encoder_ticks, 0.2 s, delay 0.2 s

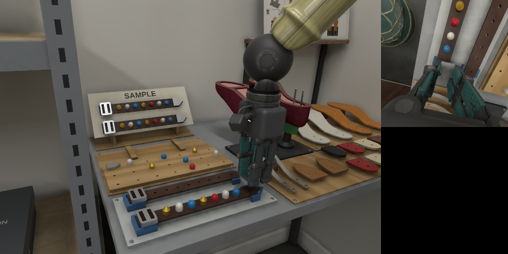R joints 138 16 23 114 -46 -39 139, 674 -132 44, 0 0 -100, 100 -4 0, 25. Torso joints 525. Camera 291 218 325, 83 -43 -35, -45 -89 2
3616,2227,2313,3340,1528,1607,3628,25,525

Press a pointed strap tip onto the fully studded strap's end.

3613,2223,2309,3354,1521,1622,3638,0,526
